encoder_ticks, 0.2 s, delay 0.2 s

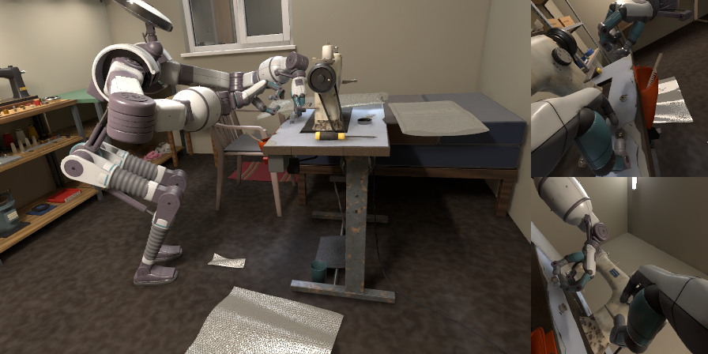R joints 99 77 -78 142 -26 -54 76, 700 -233 868, 86 -7 -51, 48 43 76, 13, tips 24 35 134, 26 82 135, 9 55 93. L joints 109 25 -62 86 92 -77 -37, 794 -53 769, -1 0 -100, 2 100 0, 18, tips 25 -31 134, 25 -85 135, 8 -55 93. Torso joints 214. Base. Camera 522 -1602 1132, 6 92 -39, 99 -10 -8
3175,2924,1162,3661,1752,1436,2909,13,24,35,134,26,82,135,9,55,93,3284,2333,1344,3031,3091,1173,1628,18,25,-31,134,25,-85,135,8,-55,93,214,0,0,2048

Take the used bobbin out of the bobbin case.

3175,2924,1162,3661,1752,1437,2909,13,24,35,134,26,81,135,9,55,93,3282,2335,1343,3033,3089,1174,1628,12,24,-36,134,25,-80,135,8,-55,94,214,0,0,2048
